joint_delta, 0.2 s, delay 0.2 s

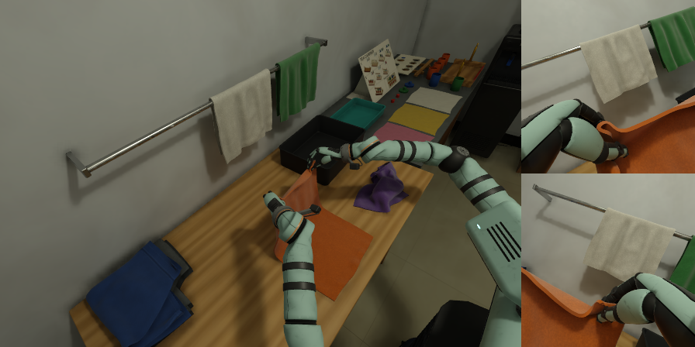R joints 115 63 -69 84 78 -47 77, 762 -103 1016, 39 48 -79, 89 1 45, 0, tips 12 39 105, 19 46 106, 5 49 107. L joints 112 62 -63 85 76 -52 79, 760 102 1017, 40 -47 -79, -89 0 -45, 0, tips 17 -25 106, 17 -36 95, 4 -33 90. Torso joints 72. Base. Camera 387 491 1644, 54 -50 -68, -73 -68 -9

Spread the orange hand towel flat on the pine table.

R469411498336534560369500t506533482i496478488m499485492 L474417496338526573365500t500489498i500506496m500502498
